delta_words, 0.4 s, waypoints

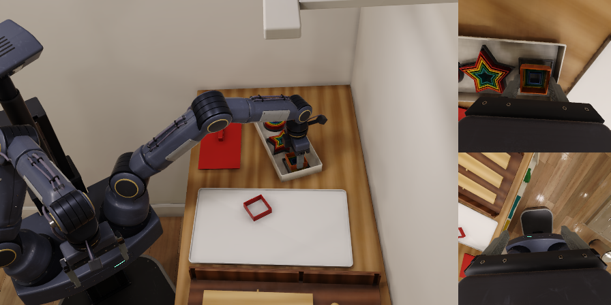R -377 1048 606, 0 100 0, -85 0 -53, 110. L 126 1313 1146, 0 100 0, 26 0 -97, 57. Base. Camera 1358, -6 74 67, 100 8 0

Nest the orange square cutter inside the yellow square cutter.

R right 0 tipaway 0 L down 16 ccw 1 close 6 B500500500
